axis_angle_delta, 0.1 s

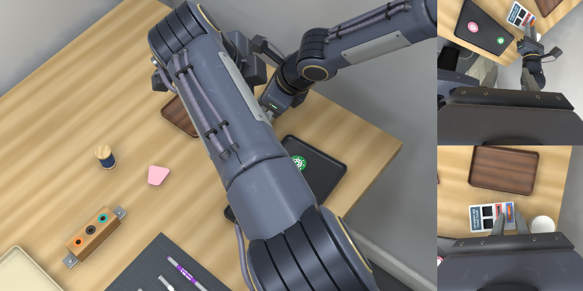R 633 -237 40, 49 9 -86, 17 -99 0, 24. L 548 -119 255, -15 -44 -89, 56 -78 29, 53. Camera 240 301 922, 39 -39 -84, -80 -59 -9

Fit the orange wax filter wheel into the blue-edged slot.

right position: 0.0 0.1 0.2; rotation: -0.95 -0.29 -0.14 0.1
left position: 0.0 0.0 0.0; rotation: -0.44 -0.88 0.17 0.1
